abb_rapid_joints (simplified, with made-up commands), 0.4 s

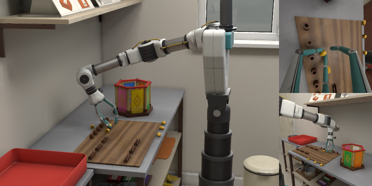R joints 76 16 -96 40 -94 98 56, 578 -168 26, -38 -22 -90, -81 54 22, 27, tips 0 -17 200, 22 13 200, -15 9 200. Torso joints 361. Base. Camera -195 1854 793, 28 -92 -27, -96 -29 -1
MoveAbsJ [76.4,15.8,-96.3,39.5,-93.8,97.7,56.1], v10, fine, tool0;
g_MoveTo 27.0;
Set_thumb [0.0,-17.0,199.6];
Set_index [22.0,12.7,199.9];
Set_middle [-14.8,8.8,199.8];
Set_torso [360.7];
Set_base [0.0,0.0,0.0];

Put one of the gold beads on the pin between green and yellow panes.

g_MoveTo 10.7;
Set_thumb [0.0,-13.6,199.7];
Set_index [22.1,12.4,200.0];
Set_middle [-10.1,5.0,198.5];
Set_base [0.0,-0.1,0.0];
